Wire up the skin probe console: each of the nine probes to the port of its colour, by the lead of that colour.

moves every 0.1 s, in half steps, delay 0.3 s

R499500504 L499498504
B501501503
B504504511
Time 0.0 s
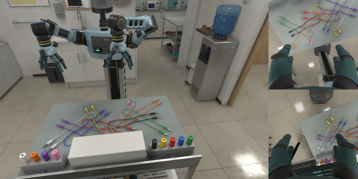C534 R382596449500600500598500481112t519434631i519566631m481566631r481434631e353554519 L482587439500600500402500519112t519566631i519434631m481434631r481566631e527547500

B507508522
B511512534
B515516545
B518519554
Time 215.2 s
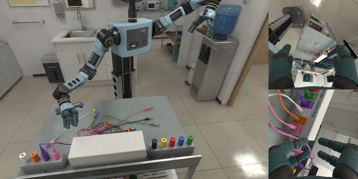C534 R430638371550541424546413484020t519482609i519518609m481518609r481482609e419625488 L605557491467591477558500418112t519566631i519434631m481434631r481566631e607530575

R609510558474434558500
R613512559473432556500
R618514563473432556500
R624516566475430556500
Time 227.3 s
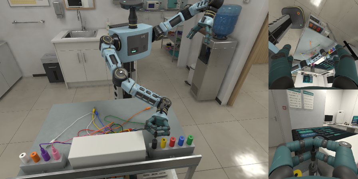C534 R527636357467498405406497533000t519496606i519505607m481511607r481489606e481609442 L605567492467591476558500418112t519566631i519434631m481434631r481566631e607540576

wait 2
R496506501
R496514501
R496520503
R496522503
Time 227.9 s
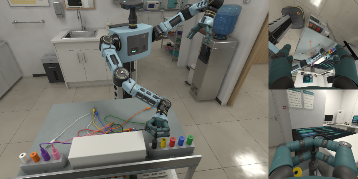C534 R527637357468498405405497533000t519496606i519505607m481511607r481489606e482609443 L605567492467591476558500418112t519566631i519434631m481434631r481566631e607540576

R496524503
R496526501
R496526501
R498524500m500478477
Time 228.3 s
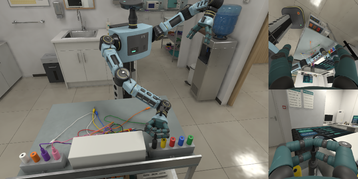C534 R527640358467498405406497533000t519496606i519505607m481511607r481489606e484610444 L605567492467591476558500418112t519566631i519434631m481434631r481566631e607540576

hold
hold
hold
hold
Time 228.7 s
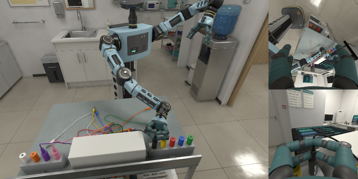C534 R527643357467498406406497533000t519496606i519505607m481511607r481489606e487611447 L605567492467591476558500418112t519566631i519434631m481434631r481566631e607540576

hold
R496506501t500512489i500481480m500479480r500520481
R496504503t500502496i500492491m500488491r500511491
R496502501t500491501i500507500m500501499r500498500
Rt500487503i500513503m500506502r500493503
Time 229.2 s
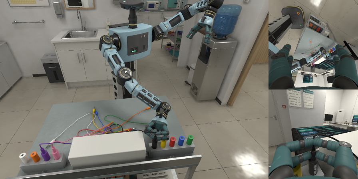C534 R527643357467498405406497533000t519496606i519505607m481511607r481489606e487611447 L605567492467591476558500418112t519566631i519434631m481434631r481566631e607540576

Rt500486503i500514503m500507502r500493502
R497500506t500491502i500511502m500507502r500493502
R503494524t500497501i500504501m500503501r500497501
R510488543t500501500
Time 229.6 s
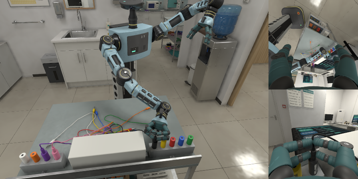C534 R527644357468499405405497533009t519487608i519512608m481515608r481485608e486611446 L605567492467591476558500418112t519566631i519434631m481434631r481566631e607540576

R514484561505496491500i500499500m500499500r500501500
R516482571513492480500
R508482570519486463500
R499480567525478450500
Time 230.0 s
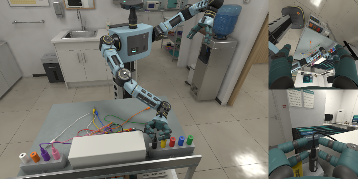C534 R528643360468498405405497532022t519481609i519519609m481519609r481481609e485612446 L605567492467591476558500418112t519566631i519434631m481434631r481566631e607540576

R489480566529472435500
R484482571534470427500
R481486579538472422500
R480490590544476423500
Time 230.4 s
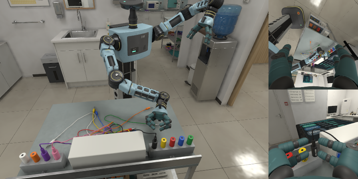C534 R531641372476513404404511525020t519482609i519518609m481518609r481482609e472612441 L605567492467591476558500418112t519566631i519434631m481434631r481566631e607540576

R480496604554482426500
R482504616563488433500
R485512629573496444500
R489522641581504457500
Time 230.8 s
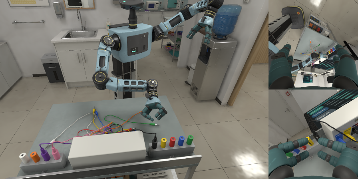C534 R529639385503538408413547516020t519482609i519518609m481518609r481482609e450612438 L605567492467591477558500418112t519566631i519434631m481434631r481566631e607540576

R492532648587514474500
R497540652590520492500
R503550653588526508500
R507558651586528522500
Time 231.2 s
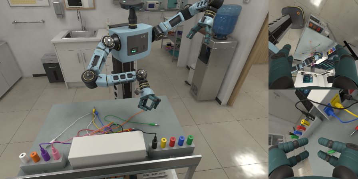C534 R526643409527569433434564540020t519482609i519518609m481518609r481482609e436612441 L605567492467591477558500418112t519566631i519434631m481434631r481566631e607540576

R509566638579530532500
R511570622571530535500e581532513
R508570584552524525500e554520511
R503564548532516516500
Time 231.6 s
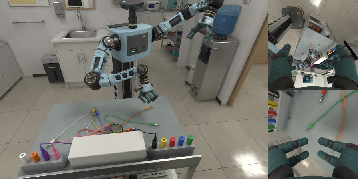C534 R526651431518592466441538571020t519482609i519518609m481518609r481482609e442617443 L605567491467591477558500418112t519566631i519434631m481434631r481566631e607540576

R498544518
R497522506
hold
hold
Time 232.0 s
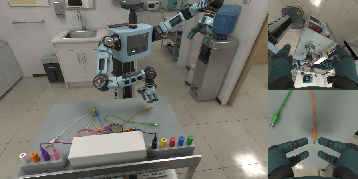C534 R528663448500600497449503586020t519482609i519518609m481518609r481482609e452622445 L606567492467591476558500418112t519566631i519434631m481434631r481566631e607540576

hold
R486502484500502498500
R472506470500504498500
R462522459500506498500
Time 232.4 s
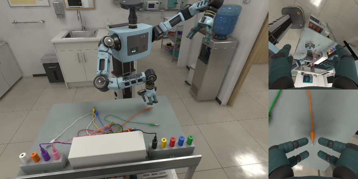C534 R527666449499600500450500587020t519482609i519518609m481518609r481482609e452622446 L605567492467591476558500418112t519566631i519434631m481434631r481566631e607540576

R464538459
R474550471
R486550488
R500536512
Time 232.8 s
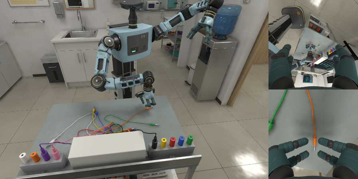C534 R523669443500600500452500588020t519482609i519518609m481518609r481482609e446621445 L605567492467591476558500418112t519566631i519434631m481434631r481566631e607540576

R506520527
R508518527
R504526518
R501530508
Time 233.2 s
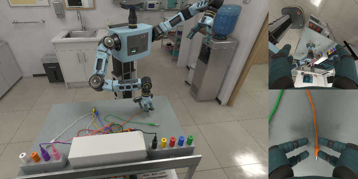C534 R521675442500600500453500588020t519482609i519518609m481518609r481482609e445622446 L605567491467591477558500418112t519566631i519434631m481434631r481566631e607540576

R499526504
R498516502
hold
hold
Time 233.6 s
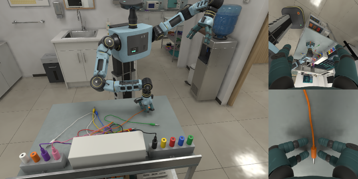C534 R523680445500600500453500588020t519482609i519518609m481518609r481482609e446624448 L605567492467591476558500418112t519566631i519434631m481434631r481566631e607540576

hold
hold
Rt500505500i500495500m500495500r500505500
hold
hold
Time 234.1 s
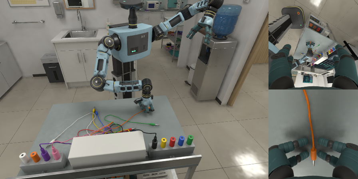C534 R523680445500600500453501588019t519482609i519518609m481518609r481482609e446624448 L605567492467591476558500418112t519566631i519434631m481434631r481566631e607540576

Rt500504501i500496501m500496501r500504501
Rt500504501i500496501m500501501r500499501
Rt500504501i500496501
Rt500505500i500495500
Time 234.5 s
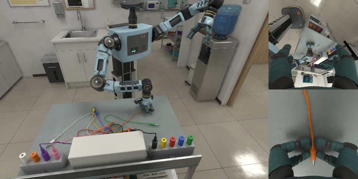C534 R523681445501600500453501588009t519488608i519513608m481513609r481486609e446624448 L605567492467591476558500418112t519566631i519434631m481434631r481566631e607540576

Rt500505500i500495500
Rt500505500i500495500
Rt500503500i500495500
Rt500506495i500490492m500489493r500511493
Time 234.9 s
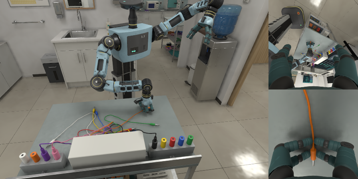C534 R523681445501600500453501588000t519492609i519509609m481514609r481486609e446624448 L605567492467591476558500418112t519566631i519434631m481434631r481566631e607540576

Rt500513487i500481481m500479482r500520482
Rt500517481i500476471m500475473r500525473
Rt500516484i500478474m500477476r500523476
Ri500479476
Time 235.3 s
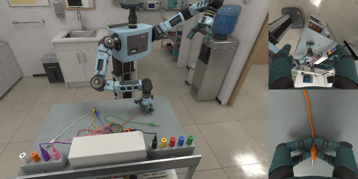C534 R523681445500600499453501588000t519494609i519507609m481512608r481488608e446624448 L605567492467591476558500418112t519566631i519434631m481434631r481566631e607540576

Rt500514486
R492500497
R481498491
R466484485
R455460478
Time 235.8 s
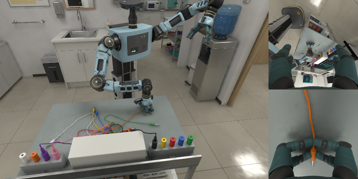C534 R523681445501600500453501588000t519496607i519505607m481511607r481489607e446624448 L605567492467591476558500418112t519566631i519434631m481434631r481566631e607540576

R455440478
R466432485
R479444491
hold
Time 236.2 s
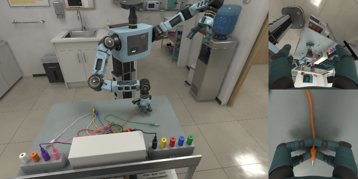C534 R517677442501600500453501588000t519496607i519505607m481511607r481489607e439621447 L605567491467591476558500418112t519566631i519434631m481434631r481566631e607540576

hold
R498496500
hold
hold
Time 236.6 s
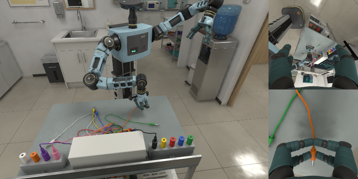C534 R514669441501600499453501588000t519496607i519505607m481511607r481489607e437618445 L605567492467591476558500418112t519566631i519434631m481434631r481566631e607540576

R498500502
R498498502500502500500
R498484500500506500500
R498468498502514498500
R493464493502536498500
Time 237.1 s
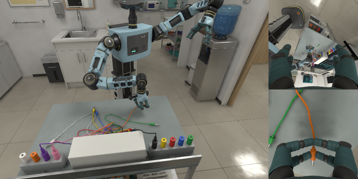C534 R514669441500600500453500588000t519496607i519505607m481511607r481489607e437618445 L605567492467591476558500418112t519566631i519434631m481434631r481566631e607540576

R488468486503560495500
R479474477505578495500
R471474468509588493500
R464474461511590492500
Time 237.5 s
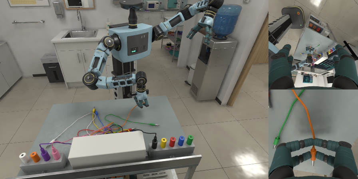C534 R513664440502600501469500595000t519496607i519505607m481511607r481489607e436617445 L605567492467591476558500418112t519566631i519434631m481434631r481566631e607540576

R459474455513592492500e457488512
R455472450513590492500e455486512
R450472448515590492500
R446472445515590492500
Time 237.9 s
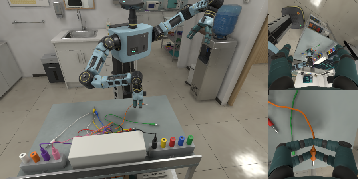C534 R508659433508600504520494598000t519496607i519505607m481511607r481489607e429615446 L605567492467591476558500418112t519566631i519434631m481434631r481566631e607540576

R444472443515590492500
R441472441513590494500
R439470440513590494500
R435470438513592492500
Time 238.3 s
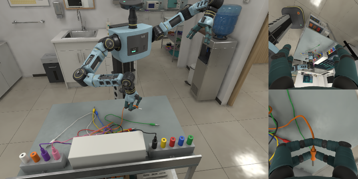C534 R501655425515599507562485577000t519496607i519505607m481511607r481489607e423612448 L605567491467591476558500418112t519566631i519434631m481434631r481566631e607540576

R431470437511592490500e450456521
R428470435511590488500e451458525
R425468436511590488500e458472530
R422468434510590486500e466494535
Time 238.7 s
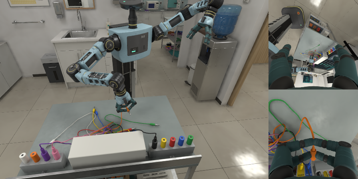C534 R491650415523597505591477533000t519496607i519505607m481511607r481489607e414605450 L605567491467591477558500418112t519566631i519434631m481434631r481566631e607540576

R420468434508590485500
R416468433506590483500
R414468433505590481500
R410468432503590479500
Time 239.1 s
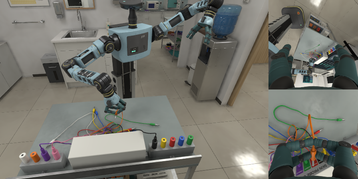C534 R477644401532595496591468475000t519496607i519505607m481511607r481489607e405601457 L605567491467591477558500418112t519566631i519434631m481434631r481566631e607540576

R408470434503588475500
R404470432500586472500
R402470433498586468500
R400470433495586464500
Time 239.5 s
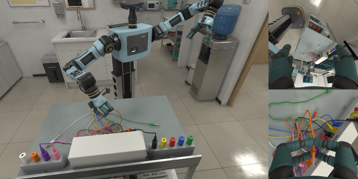C534 R464640391537591482566461436000t519496607i519505607m481511607r481489607e404606463 L605567491467591477558500418112t519566631i519434631m481434631r481566631e607540576

R400468433493584463500
R396470434490582459500
R394470434486578456500
R392472436483576450500
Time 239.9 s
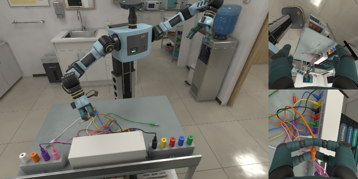C534 R447634378540583462519452414000t519496607i519505607m481511607r481489607e404613468 L605567491467591477558500418112t519566631i519434631m481434631r481566631e607540576

R390472436479574448500e524534511
R389474439476570445500
R387474439474566441500
R387478441469562438500
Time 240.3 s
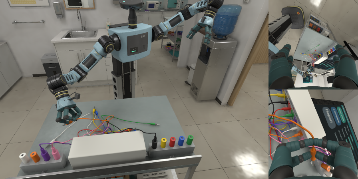C534 R429629366539569438466448421000t519496607i519505607m481511607r481489607e407619471 L605567491467591477558500418112t519566631i519434631m481434631r481566631e607540576

R387480441465558436500
R391486444461552435500
R398492445458546433500
R415502453458538433500
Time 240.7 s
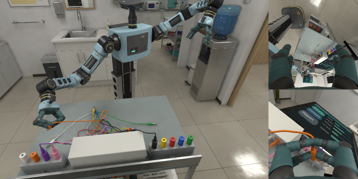C534 R409624355531545416424459449000t519496607i519505607m481511607r481489607e412624471 L605567491467591476558500418112t519566631i519434631m481434631r481566631e607540576

R438512458461528435500
R467524464471518453500
R490528469482510472500
R501522480
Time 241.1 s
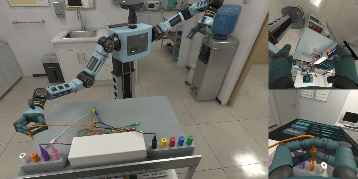C534 R391622346520514403404486478000t519496607i519505607m481511607r481489607e420626464 L605567491467591476558500418112t519566631i519434631m481434631r481566631e607540576

hold
hold
hold
hold
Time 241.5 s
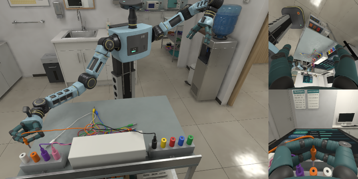C534 R388627341516500401401501484000t519496607i519505607m481511607r481489607e425624457 L605567491467591477558500418112t519566631i519434631m481434631r481566631e607540576

hold
hold
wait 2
R503496504
hold
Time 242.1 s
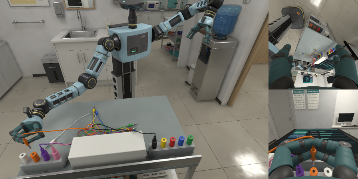C534 R389627341515501401401500485000t519496607i519505607m481511607r481489607e425624457 L605567491467591477558500418112t519566631i519434631m481434631r481566631e607540576

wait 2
R498500502
R498508502e498508500 L501508504e500510498
R499520504e498522500 L501522504e500522498
R501528504e500532500 L501532504e500532498
R500524502e500530500 L500528502e500530498
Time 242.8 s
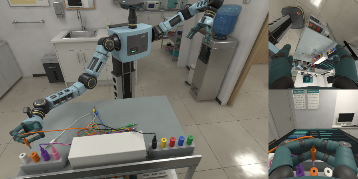C534 R389627341516501401401500484000t519496607i519505607m481511607r481489607e425624457 L605567491467591477558500418112t519566631i519434631m481434631r481566631e607540576

hold
R500504502
hold
R501498504
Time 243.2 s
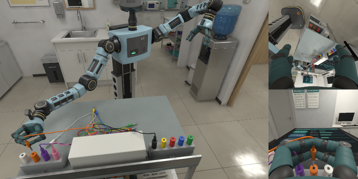C534 R389631341516501401401500484000t519496607i519505607m481511607r481489607e425629457 L605572491467591477558500418112t519566631i519434631m481434631r481566631e607545575

hold
L501500504
hold
R502504498502500502500
R503512492505500505500
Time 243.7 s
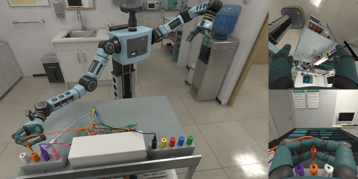C534 R389632341516501401401500484000t519496607i519505607m481511607r481489607e425629457 L605572491467591477558500418112t519566631i519434631m481434631r481566631e607545575

R503516490507500507500
R501518494
R500516500502500502500
R501516504
R501514504
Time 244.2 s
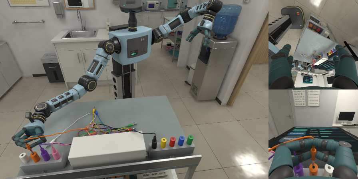C534 R389634339515504401401498484000t519496607i519505607m481511607r481489607e425628456 L605572491467591477558500418112t519566631i519434631m481434631r481566631e607545575

R501514504
R500510502
hold
hold
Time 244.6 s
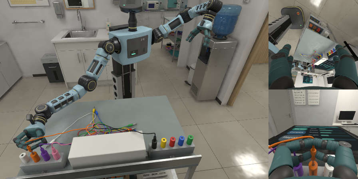C534 R389637339516504401401498484000t519496607i519505607m481511607r481489607e425628455 L605572491467591477558500418112t519566631i519434631m481434631r481566631e607545576

hold
R500506502
R500514502
R500520502
R500526502r500522478
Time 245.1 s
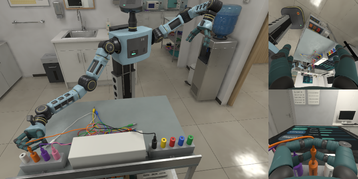C534 R389638339515504401401498484000t519496607i519505607m481511607r481489607e425628455 L605572491467591477558500418112t519566631i519434631m481434631r481566631e607545575

R500526502
R500528502
R500530502
R500526500
